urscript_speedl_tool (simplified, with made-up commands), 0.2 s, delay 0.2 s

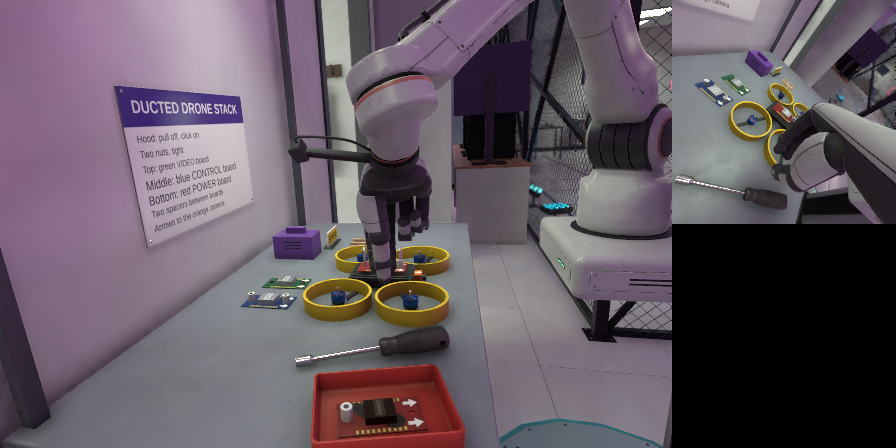R 58 224 592, 1 100 4, 11 -4 99, 16, tips 21 48 177, 34 85 178, 9 85 178, -14 57 94, -31 56 84. Base. Camera 1215, -2 25 97, 100 8 0

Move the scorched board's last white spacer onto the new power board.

speedl(in_tool([0.069, -0.228, 0.003, 0.03, 0.01, -0.55]), a=5)
rq_move(223)
set_thumb([0.000, 0.000, 0.000])
set_index([0.000, 0.000, 0.000])
set_middle([0.000, 0.000, 0.000])
set_ring([0.000, 0.000, 0.000])
set_little([0.000, 0.000, 0.000])
set_base([0.000, 0.000, 0.00])
